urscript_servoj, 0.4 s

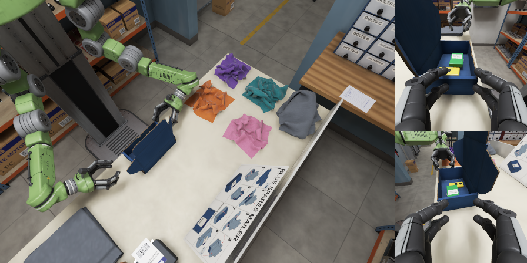R joints 28 -15 85 22 109 -131 40, 513 -189 914, 20 85 -48, 98 -21 4, 47, tips 18 -31 147, 18 31 147, -18 33 147, -18 -33 147. L joints 21 -9 68 28 117 -137 40, 493 120 875, 1 -93 -38, -100 0 -2, 49, tips 19 32 147, 18 -33 147, -18 -32 147, -18 32 146. Torso joints 660. Base. Camera 980 -160 1806, -30 34 -89, 78 63 -2
servoj([0.4934, -0.2648, 1.4840, 0.3904, 1.8962, -2.2927, 0.6978]) # right
rq_move(161) # right
set_thumb([0.018, -0.031, 0.147]) # right
set_index([0.018, 0.031, 0.147]) # right
set_middle([-0.018, 0.033, 0.147]) # right
set_ring([-0.018, -0.033, 0.147]) # right
servoj([0.3614, -0.1631, 1.1849, 0.4969, 2.0478, -2.3923, 0.6939]) # left
rq_move(157) # left
set_thumb([0.019, 0.032, 0.147]) # left
set_index([0.018, -0.033, 0.147]) # left
set_middle([-0.018, -0.032, 0.147]) # left
set_ring([-0.018, 0.032, 0.146]) # left
set_torso([0.660])
set_base([0.000, 0.000, 0.0000])

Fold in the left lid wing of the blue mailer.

servoj([0.4962, 0.0916, 1.1512, 0.2649, 1.9819, -2.0449, 0.5709]) # right
rq_move(162) # right
set_index([0.018, 0.032, 0.147]) # right
set_middle([-0.018, 0.032, 0.147]) # right
set_ring([-0.018, -0.031, 0.147]) # right
servoj([0.3609, -0.1628, 1.1838, 0.4970, 2.0471, -2.3913, 0.6929]) # left
rq_move(156) # left
set_index([0.018, -0.032, 0.146]) # left
set_middle([-0.018, -0.031, 0.147]) # left
set_base([0.000, 0.000, 0.0001])
